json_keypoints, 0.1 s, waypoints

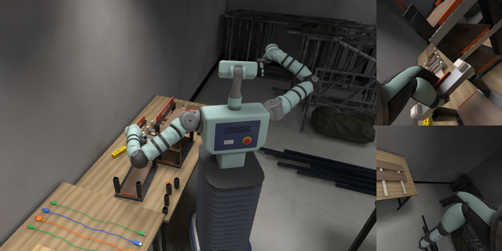R 467 -308 549, 0 0 -100, 100 0 0, 81, tips 13 -10 103, 18 89 104, 3 90 105. L 257 485 186, 0 1 -100, -93 37 0, 20, tips 13 -23 104, 17 -56 105, 3 -57 104. Base. Camera -1137 413 1336, 80 -12 -59, -15 -99 1
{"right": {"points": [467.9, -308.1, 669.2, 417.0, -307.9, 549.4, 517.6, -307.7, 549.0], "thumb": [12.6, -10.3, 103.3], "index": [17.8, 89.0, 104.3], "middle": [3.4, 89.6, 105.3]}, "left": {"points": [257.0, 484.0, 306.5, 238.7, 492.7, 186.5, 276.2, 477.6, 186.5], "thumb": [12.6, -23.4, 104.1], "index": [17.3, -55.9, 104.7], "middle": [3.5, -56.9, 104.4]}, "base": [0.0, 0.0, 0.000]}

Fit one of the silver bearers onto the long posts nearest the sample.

{"right": {"points": [467.2, -307.9, 669.3, 416.6, -307.8, 549.4, 517.2, -307.8, 549.2]}, "left": {"points": [256.1, 482.2, 299.2, 244.5, 489.4, 179.2, 268.8, 480.2, 179.1], "thumb": [13.9, -36.7, 100.5], "index": [16.9, -45.7, 101.8], "middle": [3.6, -53.2, 103.2]}, "base": [0.0, 0.2, -0.001]}
